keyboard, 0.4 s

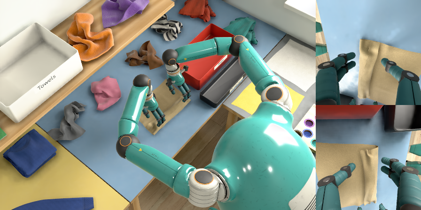R 42 1560 1140, 17 97 -15, 72 -22 -65, 60, tips 0 -39 146, 12 38 147, -12 38 147. L -78 1561 1009, 16 98 -13, -74 21 64, 60, tips 0 39 146, 12 -38 147, -12 -38 147. Base. Camera 1614, -3 82 57, 100 4 0

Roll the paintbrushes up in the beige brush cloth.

R> a2 r3 s14 i5 j5 L> d16 r4 w9 i5 j6
